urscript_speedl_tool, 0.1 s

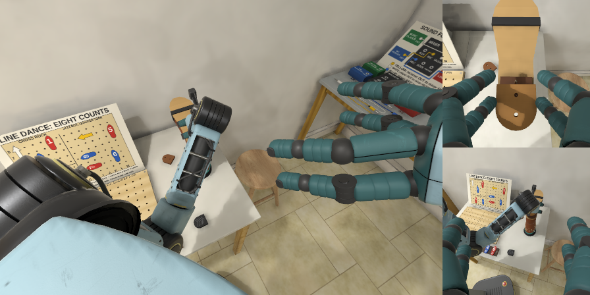R 107 160 144, -61 50 61, 72 4 69, 112, tips 19 -66 131, 19 66 131, -19 66 131, -19 -66 131. L -82 483 454, -28 76 58, 90 0 43, 46, tips 19 31 131, 19 -31 131, -19 -32 131, -19 32 131. Base. Camera 1564, 0 80 61, 100 0 0

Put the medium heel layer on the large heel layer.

speedl(in_tool([0.000, 0.000, 0.000, 0.00, 0.00, 0.00]), a=5) # right
rq_move(0) # right
set_thumb([0.000, 0.000, 0.000]) # right
set_index([0.000, 0.000, 0.000]) # right
set_middle([0.000, 0.000, 0.000]) # right
set_ring([0.000, 0.000, 0.000]) # right
speedl(in_tool([0.029, -0.005, 0.049, 0.00, 0.00, 0.00]), a=5) # left
rq_move(150) # left
set_thumb([0.000, 0.000, 0.000]) # left
set_index([0.000, 0.000, 0.000]) # left
set_middle([0.000, 0.000, 0.000]) # left
set_ring([0.000, 0.000, 0.000]) # left
set_base([0.000, 0.000, 0.00])
